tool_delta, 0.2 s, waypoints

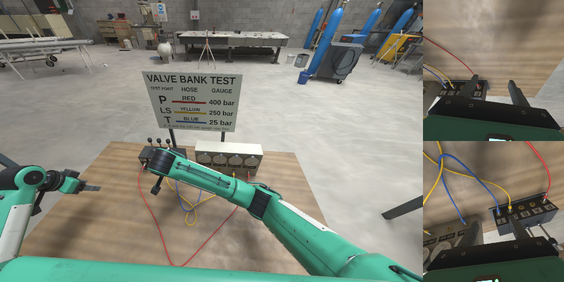R -168 544 379, -5 89 46, -98 -12 13, 70. L -513 545 307, 15 90 40, -94 0 34, 70. Base. Camera 706, 0 68 73, 100 0 0

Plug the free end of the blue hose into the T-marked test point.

R512491451506500500500 L500500500
